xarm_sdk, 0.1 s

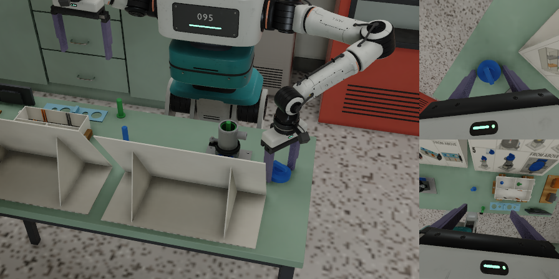R 350 -300 306, 0 0 -100, -7 -100 0, 128. L 415 285 16, 0 0 -100, 73 -68 0, 80. Base. Camera 1534 313 1085, -74 -16 -65, -22 98 1
right.set_servo_cartesian([350.1, -300.2, 305.8, 179.7, 0.1, -4.3])
right.set_gripper_position(850)
left.set_servo_cartesian([414.9, 285.3, 15.6, -179.9, 0.2, 47.0])
left.set_gripper_position(530)
base.move(0.0, 0.0, 0.0)

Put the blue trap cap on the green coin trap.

right.set_servo_cartesian([350.5, -300.1, 305.8, 179.7, 0.1, -4.3])
left.set_servo_cartesian([414.9, 285.3, 15.4, -179.8, 0.2, 47.0])
left.set_gripper_position(367)
base.move(0.1, 0.0, 0.0)
